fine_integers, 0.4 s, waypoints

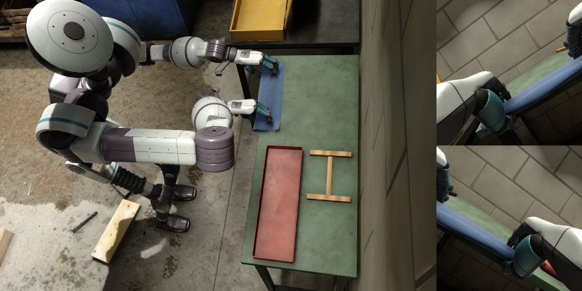R 616 138 826, 54 -2 -84, 84 -1 54, 31, tips 22 34 153, 30 84 155, 6 85 154. L 615 380 824, 54 -1 -84, -84 0 -54, 31, tips 22 -35 152, 30 -86 154, 5 -86 154. Base. Camera 873 -739 2190, -26 46 -85, 96 17 -21
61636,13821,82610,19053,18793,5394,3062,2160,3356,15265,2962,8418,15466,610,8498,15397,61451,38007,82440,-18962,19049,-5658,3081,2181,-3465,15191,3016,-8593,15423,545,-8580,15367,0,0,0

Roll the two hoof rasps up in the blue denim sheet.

62101,13773,83231,20501,20212,3268,1533,2179,3677,15216,2962,7900,15364,611,8256,15404,61932,37950,83097,-20433,20516,-3415,1350,2272,-4463,14982,3000,-7641,15226,559,-8220,15251,79,21,3
